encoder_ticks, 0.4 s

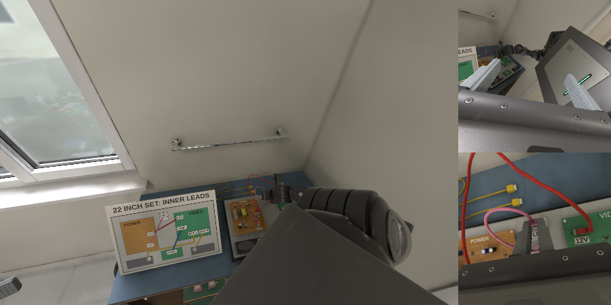R joints -37 44 18 113 -24 -51 80, 332 -585 80, 50 -35 -79, -58 -81 0, 12. L joints 40 52 -15 140 -44 37 -66, 309 128 535, -26 -96 -7, -90 21 38, 110. Torso joints 856. Base. Head -46 38. Camera 110 -62 785, 55 -57 -61, -72 -70 0
1631,2550,2254,3332,1774,1471,2958,12,2506,2641,1873,3646,1553,2474,1294,110,856,0,0,2048,1528,2479

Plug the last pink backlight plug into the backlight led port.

1639,2537,2238,3310,1808,1485,2922,0,2507,2640,1872,3645,1552,2473,1294,110,856,0,0,2048,1528,2479
